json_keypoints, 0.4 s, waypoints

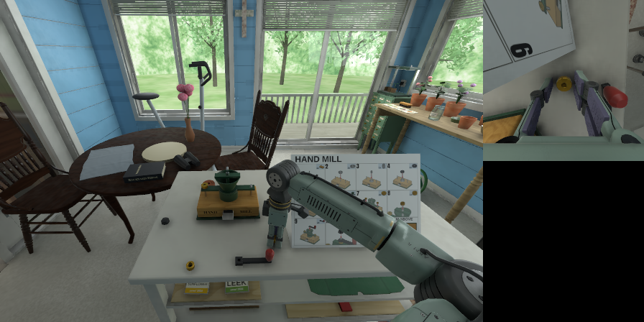R 677 -51 21, 0 0 -100, -99 12 0, 38. Base. Camera 246 11 551, 86 10 -50, 12 -99 0
{"arm": {"points": [677.4, -50.8, 140.6, 706.1, -54.2, 20.6, 648.8, -47.2, 20.6]}, "base": [0.0, 0.0, 0.000]}

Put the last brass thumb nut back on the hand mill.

{"arm": {"points": [677.4, -50.9, 140.7, 687.4, -52.0, 20.7, 667.5, -49.5, 20.7]}}
